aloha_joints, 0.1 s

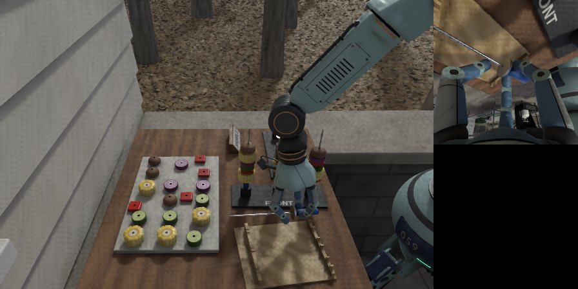R joints 25 17 116 17 50 148, 338 -122 75, -12 22 -97, -99 7 14, 27, tips 0 -36 146, 22 9 151, -3 4 144. Torso joints 211. Base. Camera 724 314 656, -31 -76 -57, -92 38 -1
[0.428, 0.302, 2.032, 0.293, 0.869, 2.582, 0.19, 0.000, -0.036, 0.146, 0.022, 0.009, 0.151, -0.003, 0.004, 0.144, 0.211, 0.000, 0.000, 0.000]

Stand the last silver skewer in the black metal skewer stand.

[0.480, 0.136, 2.061, 0.328, 0.921, 2.494, 0.08, 0.000, -0.036, 0.147, 0.005, 0.003, 0.144, 0.010, 0.006, 0.138, 0.211, 0.000, 0.000, 0.000]
